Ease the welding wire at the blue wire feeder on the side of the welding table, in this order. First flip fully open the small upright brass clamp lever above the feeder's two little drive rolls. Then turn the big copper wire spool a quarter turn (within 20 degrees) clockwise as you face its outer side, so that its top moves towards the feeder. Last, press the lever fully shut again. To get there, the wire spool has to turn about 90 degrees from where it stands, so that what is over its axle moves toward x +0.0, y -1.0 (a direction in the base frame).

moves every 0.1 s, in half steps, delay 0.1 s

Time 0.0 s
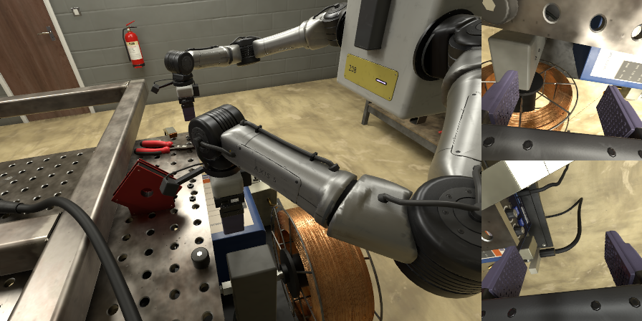C535 R447596469500600500478500598094e502559529 L488596343500600500478500598094e552558293

hold
L498500499
L496500500 B498500500
L492500498 B496500500
L490500497 B494500500
L488500497 B493500500
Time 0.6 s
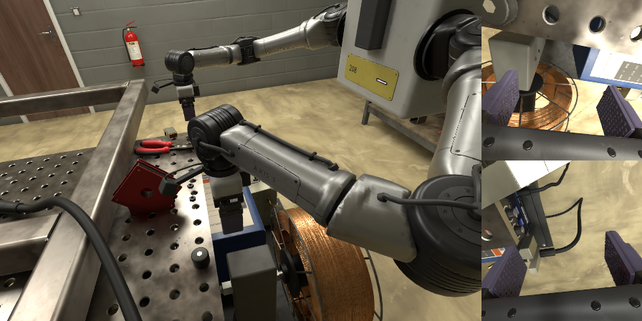C535 R447596470500600500478500598094e503559529 L488596343500600500478500598094e553558293

L481500496 B491500500
L477500496 B489500500
L477500496 B488500500
L477500496 B487500500
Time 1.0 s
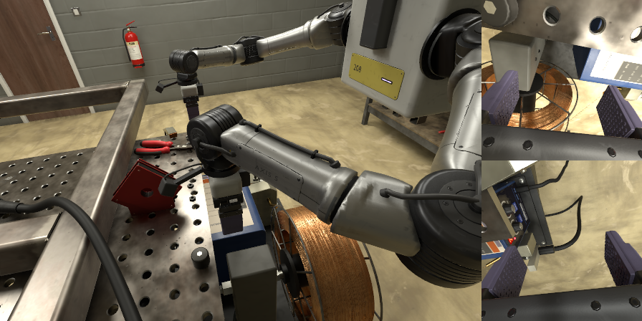C535 R451596470500600500478500598094e507559530 L487596343500600500478500598094e554558296

L474500494 B486500500
L469500493 B485500500
L469500493 B484500500
L469500493 B484500500
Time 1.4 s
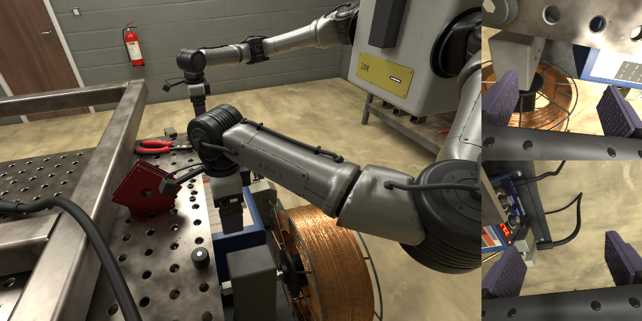C535 R457596472500600500478500598094e513559531 L488596343500600500478500598094e557558300

L469500493 B484500500
L469500493 B484500500
L469500493 B484500500
L472500493 B485501500
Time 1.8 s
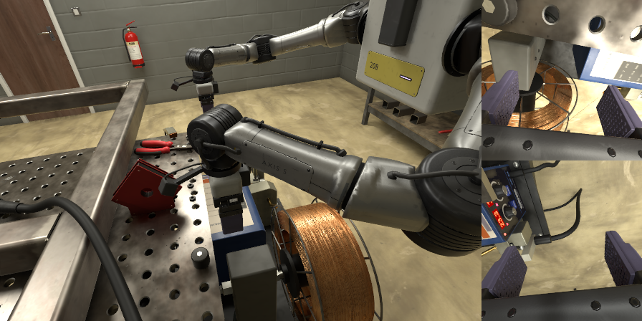C535 R464596473500600500478500598094e520559532 L488596343500600500478500598094e559557305

L473500495 B486501499
L472498493 B487500499
L474500496 B487499500
L479500497 B489500500
